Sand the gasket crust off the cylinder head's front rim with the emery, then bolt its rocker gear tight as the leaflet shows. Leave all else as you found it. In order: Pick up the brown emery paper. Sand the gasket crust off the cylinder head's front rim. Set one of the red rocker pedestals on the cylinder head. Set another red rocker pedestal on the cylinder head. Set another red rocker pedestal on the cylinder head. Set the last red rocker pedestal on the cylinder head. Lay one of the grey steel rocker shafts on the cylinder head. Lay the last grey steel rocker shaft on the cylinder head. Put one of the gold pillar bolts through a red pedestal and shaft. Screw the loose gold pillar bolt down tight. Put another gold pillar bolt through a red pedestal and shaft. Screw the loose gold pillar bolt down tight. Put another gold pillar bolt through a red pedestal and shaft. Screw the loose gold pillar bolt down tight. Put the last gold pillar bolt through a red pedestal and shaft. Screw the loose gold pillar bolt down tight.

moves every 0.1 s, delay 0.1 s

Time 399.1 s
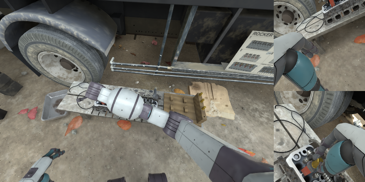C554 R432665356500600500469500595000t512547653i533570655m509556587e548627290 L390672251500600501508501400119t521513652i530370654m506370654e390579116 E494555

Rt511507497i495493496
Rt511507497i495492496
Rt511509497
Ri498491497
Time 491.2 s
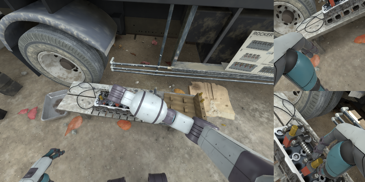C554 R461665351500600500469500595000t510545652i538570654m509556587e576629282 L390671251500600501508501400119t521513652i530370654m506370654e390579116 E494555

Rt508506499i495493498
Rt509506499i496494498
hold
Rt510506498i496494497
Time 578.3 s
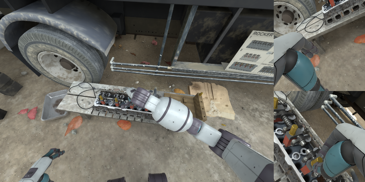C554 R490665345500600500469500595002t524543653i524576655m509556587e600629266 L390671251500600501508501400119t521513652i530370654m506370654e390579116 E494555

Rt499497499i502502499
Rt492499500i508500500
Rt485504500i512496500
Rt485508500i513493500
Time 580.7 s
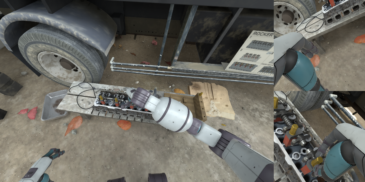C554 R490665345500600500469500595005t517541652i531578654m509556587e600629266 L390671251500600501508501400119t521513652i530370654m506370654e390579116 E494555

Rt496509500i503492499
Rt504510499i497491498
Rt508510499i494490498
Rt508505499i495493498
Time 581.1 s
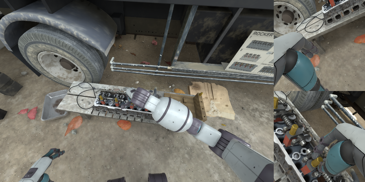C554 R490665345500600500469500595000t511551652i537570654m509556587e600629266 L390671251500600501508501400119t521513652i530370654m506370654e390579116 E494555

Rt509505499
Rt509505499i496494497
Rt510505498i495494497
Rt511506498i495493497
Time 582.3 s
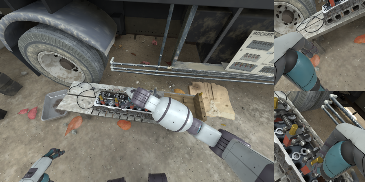C554 R490665345500600500469500595004t525542652i524577654m509556587e600629266 L390671251500600501508501400119t521513652i530370654m506370654e390579116 E494555

Rt491500500i509500500
Rt485505500i513496500
Rt486508500i513493500
Rt493509500i506492499
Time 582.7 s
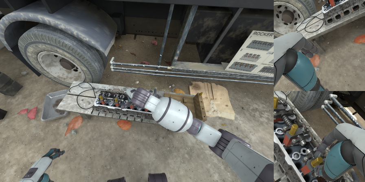C554 R490665345500600500469500595003t514543652i534577654m509556587e600629266 L390671251500600501508501400119t521513652i530370654m506370654e390579116 E494555

Rt501509500i499491499
Rt508510499i495490498
Rt509506499i495492498
Ri496493498
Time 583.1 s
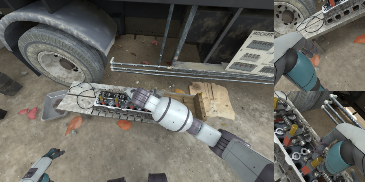C554 R490665345500600500469500595000t511551652i537570654m509556587e600629266 L390671251500600501508501400119t521513652i530370654m506370654e390579116 E494555

Rt509504499i496494498
Rt509505498i495494497
Rt510505498i494494497
Rt511506497i494493496
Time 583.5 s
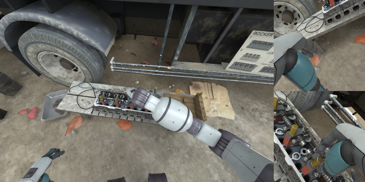C554 R490665345500600500469500595000t514548652i533572655m509556587e600629266 L390671251500600501508501400119t521513652i530370654m506370654e390579116 E494555

Rt511507497i494492496
Rt511509497i495491497
Rt510510497
Rt506501500i498499500
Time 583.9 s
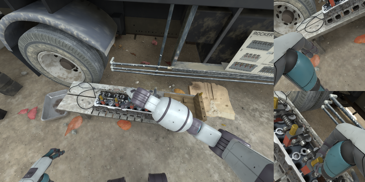C554 R490665345500600500469500595001t521544653i525576654m509556587e600629266 L390671251500600501508501400119t521513652i530370654m506370654e390579116 E494555

Rt503498500i499501500
Rt502496499i499503499
Rt500497499i501502499
Rt493499499i506501499
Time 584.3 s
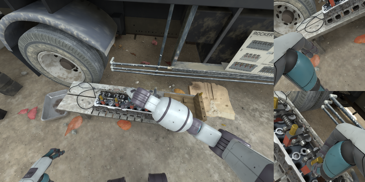C554 R490665345500600500469500595005t526542652i523578654m509556587e600629266 L390671251500600501508501400119t521513652i530370654m506370654e390579116 E494555

Rt487503500i512497500
Rt485507500i514494500
Rt490508500i509492500
Rt498509500i502492499
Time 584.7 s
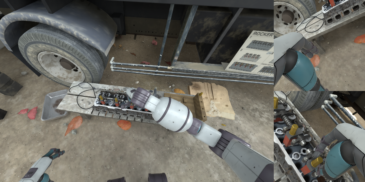C554 R490665345500600500469500595000t512545652i537575654m509556587e600629266 L390671251500600501508501400119t521513652i530370654m506370654e390579116 E494555

Rt505509499i496491498
Rt508509499i494490498
Rt508505499i495493498
Rt509505499
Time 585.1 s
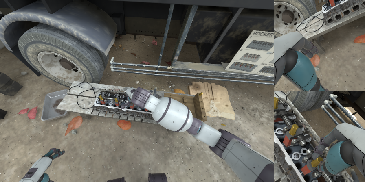C554 R490665345500600500469500595000t511550652i536570654m509556587e600629266 L390671251500600501508501400119t521513652i530370654m506370654e390579116 E494555

Rt509505499i496494497
Rt510505498i495494497
Rt511506498i494493497
Rt511506497i494492497
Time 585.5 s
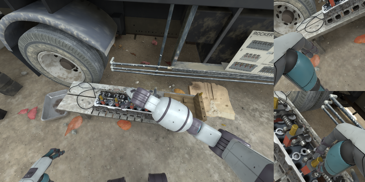C554 R490665345500600500469500595000t514547653i532573655m509556587e600629266 L390671251500600501508501400119t521513652i530370654m506370654e390579116 E494555

Rt511508497i495491497
Rt510509497
Rt509510497
Rt505500499i498500499
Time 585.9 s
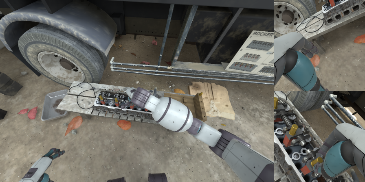C554 R490665345500600500469500595001t522544653i525575655m509556587e600629266 L390671251500600501508501400119t521513652i530370654m506370654e390579116 E494555

Rt503497499i498503499
Rt501496499
Rt496497500i504502500
Rt489501500i510499500
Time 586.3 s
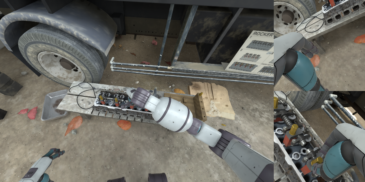C554 R490665345500600500469500595005t525541652i523578654m509556587e600629266 L390671251500600501508501400119t521513652i530370654m506370654e390579116 E494555

Rt485506500i514495500
Rt487508500i512493500
Rt495508500i505492499
Rt503509499i498491498
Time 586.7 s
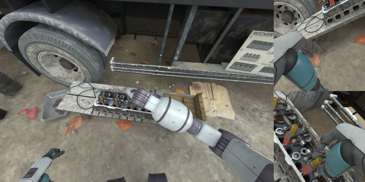C554 R490665345500600500469500595000t510546652i539573654m509556587e600629266 L390671251500600501508501400119t521513652i530370654m506370654e390579116 E494555

Rt508510498i494490497
Rt509506499i495493498
hold
Rt509505499i496494498
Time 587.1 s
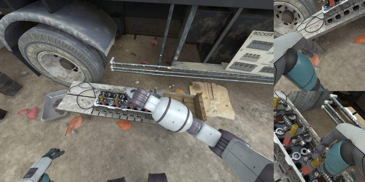C554 R490665345500600500469500595000t512550652i536571654m509556587e600629266 L390671251500600501508501400119t521513652i530370654m506370654e390579116 E494555

Rt509505498i495493497
Rt510505498i494493497
Rt511506497i494493496
Rt511508497i494492496
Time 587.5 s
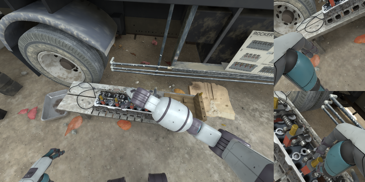C554 R490665345500600500469500595000t515546653i531573655m509556587e600629266 L390671251500600501508501400119t521513652i530370654m506370654e390579116 E494555

Rt511509497i495491497
hold
Rt505500500i498499500
Rt503498499i499502499
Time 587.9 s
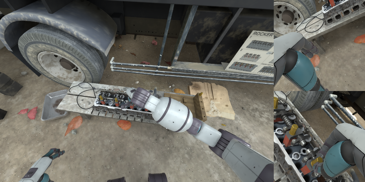C554 R490665345500600500469500595001t523544653i524576655m509556587e600629266 L390671251500600501508501400119t521513652i530370654m506370654e390579116 E494555

Rt503496499i500503499
Rt499497499i502502499
Rt492499500i508500500
Rt485504500i512496500
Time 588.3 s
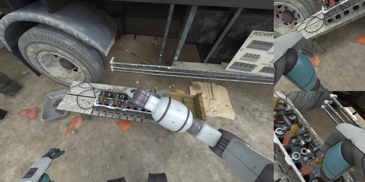C554 R490665345500600500469500595006t525541652i525578654m509556587e600629266 L390671251500600501508501400119t521513652i530370654m506370654e390579116 E494555

Rt485507500i513493500
Rt491508500i507492500
Rt500509500i501492499
Rt507510499i496491498
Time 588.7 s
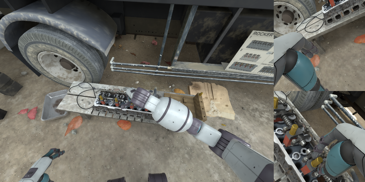C554 R490665345500600500469500595000t509547652i538572654m509556587e600629266 L390671251500600501508501400119t521513652i530370654m506370654e390579116 E494555

Rt508509498i494490497
Rt508505499i495493498
Rt509505499
Rt510505499i496494498
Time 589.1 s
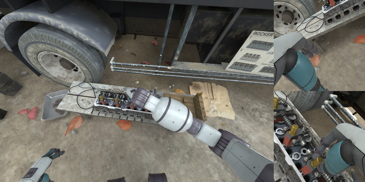C554 R490665345500600500469500595000t512550652i535571654m509556587e600629266 L390671251500600501508501400119t521513652i530370654m506370654e390579116 E494555

Rt510505498i495494497
Rt511506497i494493496
Rt511507497i494492496
Rt511508497i495491497
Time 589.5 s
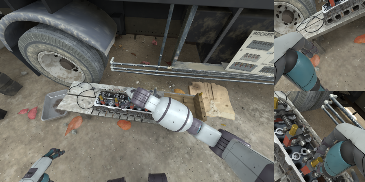C554 R490665345500600500469500595000t517546653i530574654m509556587e600629266 L390671251500600501508501400119t521513652i530370654m506370654e390579116 E494555

Rt510509497
Rt508510497
Rt504499499i498500499
Rt503496499i499503499
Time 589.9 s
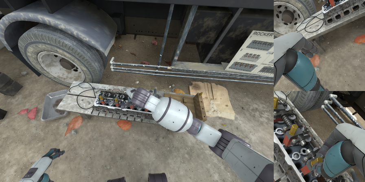C554 R490665345500600500469500595001t524544653i525576655m509556587e600629266 L390671251500600501508501400119t521513652i530370654m506370654e390579116 E494555

Rt501496499
Rt494498500i505501500
Rt487502500i510498500
R500501500t484506500i513494500
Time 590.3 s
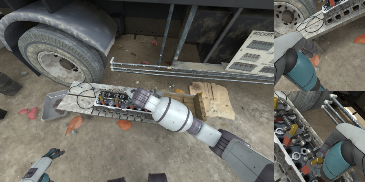C554 R490665345500600500469500595006t523540652i527578654m509556587e600629266 L390671251500600501508501400119t521513652i530370654m506370654e390579116 E494555

Rt489508500i510492500
Rt497509500i504492499
Rt505510499i498491498
Rt508510499i495490498
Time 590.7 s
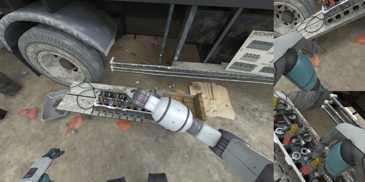C554 R490665345500600500469500595000t510549652i538571654m509556587e600629266 L390671251500600501508501400119t521513652i530370654m506370654e390579116 E494555

Rt508505499i495493498
Rt508505499
R500500500t509504499i495494497
Rt510505498i495494497
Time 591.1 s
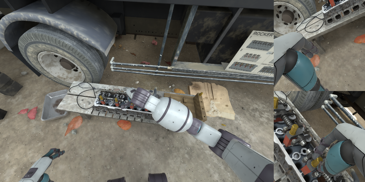C554 R490665345500600500469500595000t513549652i535571655m509556587e600629266 L390671251500600501508501400119t521513652i530370654m506370654e390579116 E494555

Rt511505498i494493497
Rt511506497i494492496
Rt511508497i494491496
Rt510509497
